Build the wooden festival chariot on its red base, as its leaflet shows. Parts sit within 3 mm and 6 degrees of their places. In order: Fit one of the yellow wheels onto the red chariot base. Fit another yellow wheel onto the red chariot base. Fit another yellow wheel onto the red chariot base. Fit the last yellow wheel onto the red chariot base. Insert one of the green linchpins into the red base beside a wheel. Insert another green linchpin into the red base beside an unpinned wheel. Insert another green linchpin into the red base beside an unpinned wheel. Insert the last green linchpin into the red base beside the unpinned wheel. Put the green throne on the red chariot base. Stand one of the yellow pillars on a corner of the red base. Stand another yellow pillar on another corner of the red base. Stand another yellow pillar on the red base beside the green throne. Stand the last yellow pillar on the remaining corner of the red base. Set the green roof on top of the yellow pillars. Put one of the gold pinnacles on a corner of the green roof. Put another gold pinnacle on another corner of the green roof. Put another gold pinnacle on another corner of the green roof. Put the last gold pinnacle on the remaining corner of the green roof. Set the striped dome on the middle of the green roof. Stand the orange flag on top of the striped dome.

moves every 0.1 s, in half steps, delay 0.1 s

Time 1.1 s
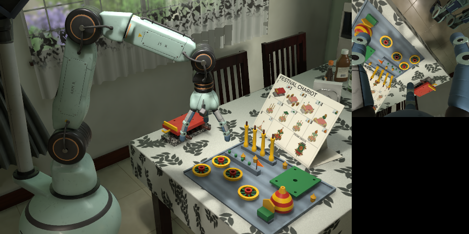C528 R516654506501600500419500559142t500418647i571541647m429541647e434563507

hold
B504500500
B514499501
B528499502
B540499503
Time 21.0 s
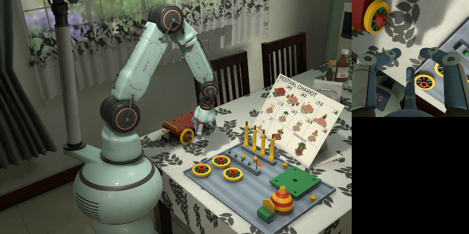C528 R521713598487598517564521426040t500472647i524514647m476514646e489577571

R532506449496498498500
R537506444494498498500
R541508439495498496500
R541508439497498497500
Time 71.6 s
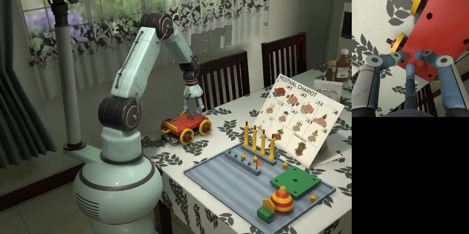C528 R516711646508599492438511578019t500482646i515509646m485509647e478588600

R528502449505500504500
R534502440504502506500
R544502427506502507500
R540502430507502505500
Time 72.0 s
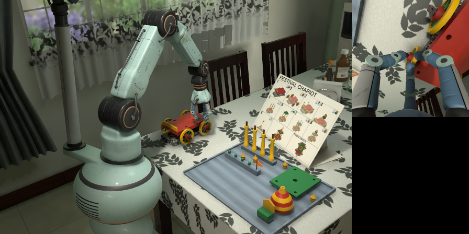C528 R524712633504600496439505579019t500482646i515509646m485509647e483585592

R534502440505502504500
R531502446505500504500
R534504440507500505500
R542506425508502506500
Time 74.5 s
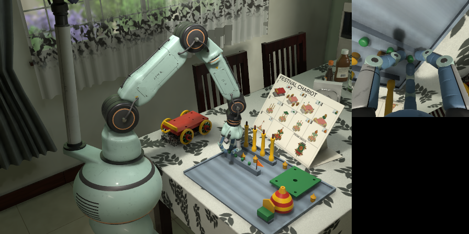C528 R548730590492599511442486580019t500482646i515509646m485509647e509594572

hold
Rt500505500i496498500m504498500
hold
Ri496498500m505497500
Rt500505500i496497500m505497500
Rt500504500i496498500m505497500
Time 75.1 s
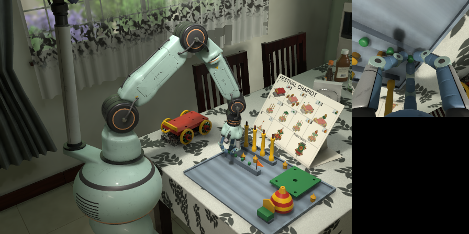C528 R548730590492599511442486580011t500487646i512507647m489507647e509594572

Rt500501500i499500500m501499499
Rt500502498i495497497m506497496
R500502500t500505497i493496495m508495494
R500498500m508496496
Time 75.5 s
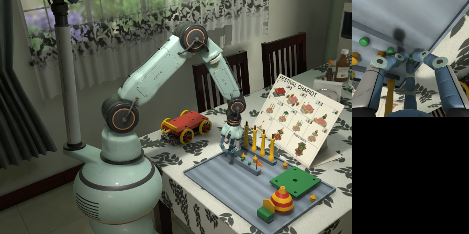C528 R548730590492599511442486580008t500488647i511506647m490506647e509594572

R500488500
R500476500i494497497m507497497
R500466500
R500466500t500503498i496498498m505497497
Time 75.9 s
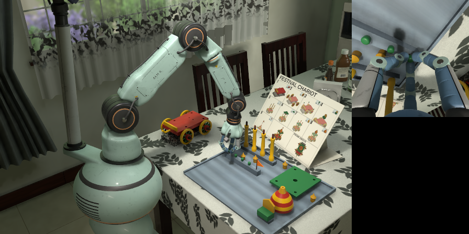C528 R548726590492599511442486580007t500488646i510506646m490506647e506591571

R500474500
R500486500
Rt500503499
hold
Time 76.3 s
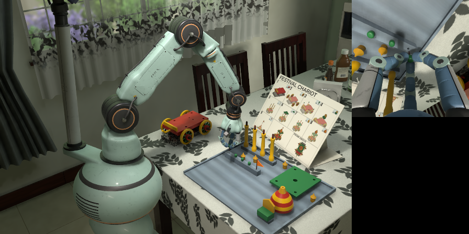C528 R548722590492599511442486580008t500488646i511506646m490506646e504589570

R500500500
hold
R494496504
R485494511
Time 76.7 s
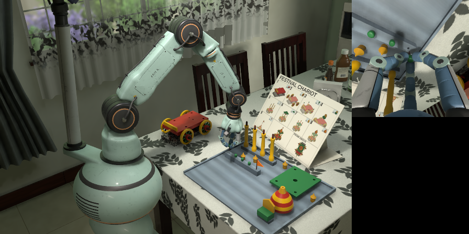C528 R548721590492599511442486580008t500488646i511506646m490505646e504589570

R468488524501498503500
R450480537501496503500
R440476544
R438478544501498503500
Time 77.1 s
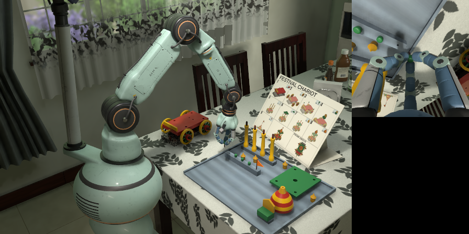C528 R539718596491599511440486579008t500488646i511506646m490505646e497584573

R450484537500498504500
R462490529
R462492528501498503500t500504498
R457490530501498503500
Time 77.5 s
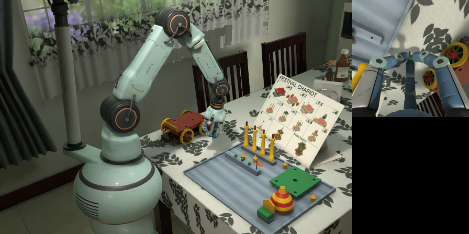C528 R529715604489599511440485578008t500488646i511506646m490505646e491581576

R457490530501498503500
R462494529
R457494534501498503500
R443494543501496503500
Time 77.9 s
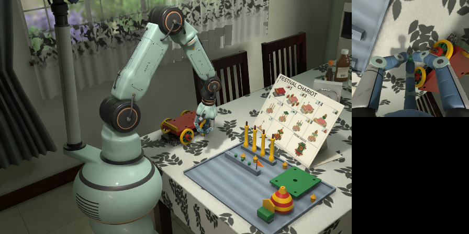C528 R520713611488599512439483577008t500488646i511506646m490506646e486579579

R435500546501496503500
R441508542
R460518529501498503500
R481524514t500505498i495497497
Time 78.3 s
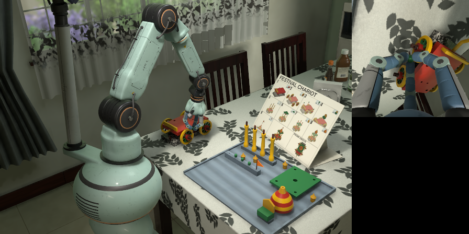C528 R507714620486598512437482576008t500488646i511506646m490506646e482579584

R494520504
R499510502
R500502500t500504498m506497497
Rt500503498i496498498m505497498
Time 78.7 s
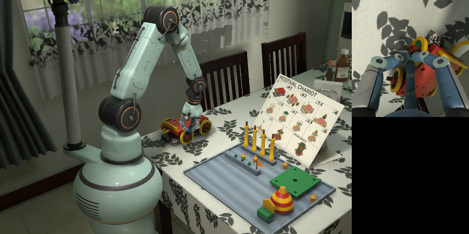C528 R505717621486598512437482576007t500488646i511506646m490506646e483580585

Rm504497498
R501504498
R502508496501500498500
R502512496502502496500
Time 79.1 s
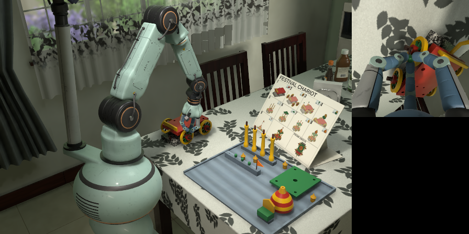C528 R505718621486598512437482576008t500488646i511506646m490506647e483581585

R500512500
R499512502
R500514504
R501512503
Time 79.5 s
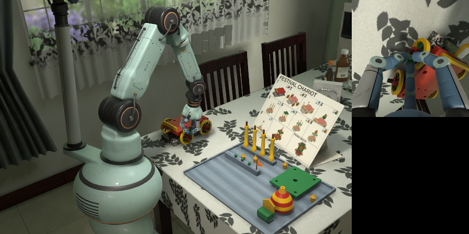C528 R505721621487598513438482576008t500488646i511506646m490505647e485582587

hold
Rt500504499i495497498m506497497
Ri494496498m507497497
Ri493496497
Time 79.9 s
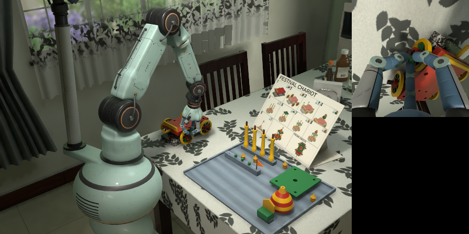C528 R506722621487598513438482576008t500489646i511507646m490505647e485583587

R500496500502500501500t500504498
R500488500504500500500
R499484497509500499500t500503498i494496497m506497497
R499484493513500499500t500502499i495497498m505498498
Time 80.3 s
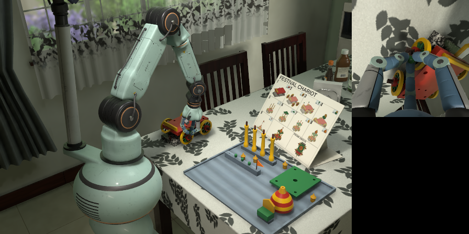C528 R506720621487598515437480576008t500489646i511506647m490506647e484581585

R500490494511500500500
R502494496
Ri495497497m505498497
hold
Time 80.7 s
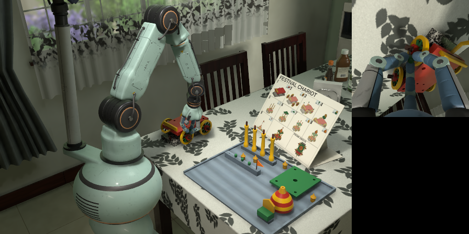C528 R506718620488597521437476574008t500488646i511506647m490506647e484579583

hold
R501508503497500501500
R501516503497498503500
R500516504497498503500
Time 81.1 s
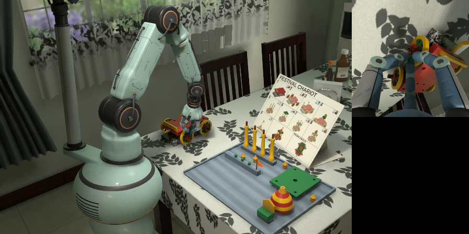C528 R506719620487597520437476574008t500488646i511506646m490506646e485581584

R500514504
R500512504
R500512504
R501508503
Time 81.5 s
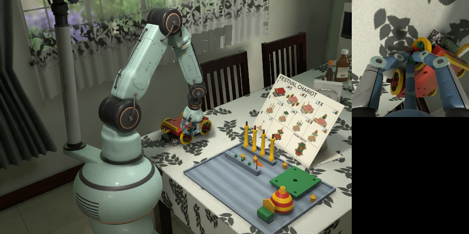C528 R506722621486597519437477574008t500488646i511506646m490506646e486583586

hold
hold
hold
R500504500
